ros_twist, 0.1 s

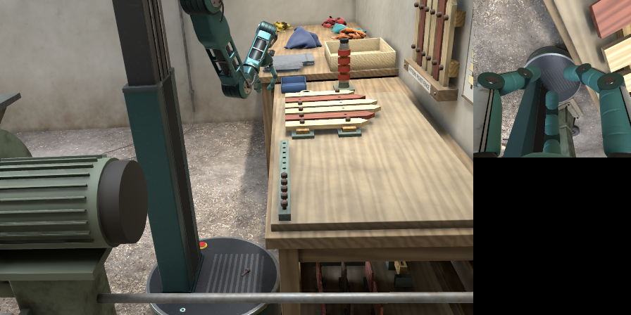R 215 388 886, 2 1 -100, 51 -86 0, 34, tips 0 -26 153, 22 13 152, -22 13 153. Base. Camera 347 -1400 1401, -13 90 -42, 99 11 -9

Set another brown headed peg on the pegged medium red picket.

twist: {linear: {x: -0.133, y: -0.105, z: -0.145}, angular: {x: 0.00, y: -0.04, z: 1.03}}
gripper: {position: 0.035}
thumb: {thumb_x: 0.000, thumb_y: 0.000, thumb_z: 0.000}
index: {index_x: 0.000, index_y: 0.000, index_z: 0.000}
middle: {middle_x: 0.000, middle_y: 0.000, middle_z: 0.000}
cmd_vel: {linear: {x: 0.000, y: 0.000}, angular: {z: 0.00}}
